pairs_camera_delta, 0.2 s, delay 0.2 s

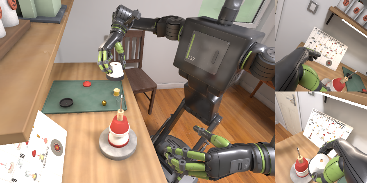R -86 -90 613, 21 95 24, -76 31 -57, 48, tips 15 13 124, 24 74 125, 6 79 125, -10 43 56, -22 42 51. L 119 122 399, -63 -18 75, 76 -31 57, 96, tips 15 12 123, 21 -106 124, 4 -106 125, -13 -107 122, -28 -104 102. Base. Camera 625, 12 -80 -59

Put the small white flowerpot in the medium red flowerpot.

R: position x=+30 y=+41 z=-81 rotation rx=+0.7 ry=-4.6 rz=-3.1 grip=-15 thumb thumb_x=+3 thumb_y=+27 thumb_z=-5 index index_x=-2 index_y=-12 index_z=-2 middle middle_x=+0 middle_y=-15 middle_z=-4 ring ring_x=+0 ring_y=+0 ring_z=+0 little little_x=+1 little_y=-1 little_z=+0 | L: position x=+1 y=+0 z=+0 | base forward=+0 left=+0 turn_left=+0.0
